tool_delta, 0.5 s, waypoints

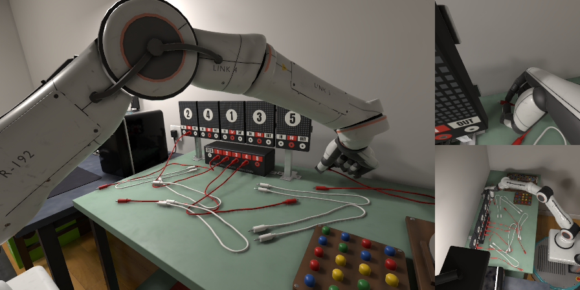R 337 284 629, -24 81 53, 91 0 41, 0, tips 24 52 155, 27 78 157, 9 64 89, -15 60 80, -31 60 72. Base. Camera 1097, -2 28 96, 100 6 0

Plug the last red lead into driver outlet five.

R515413497482513532500t501506497i500493496m500500500r500502500l501499500 B500500500
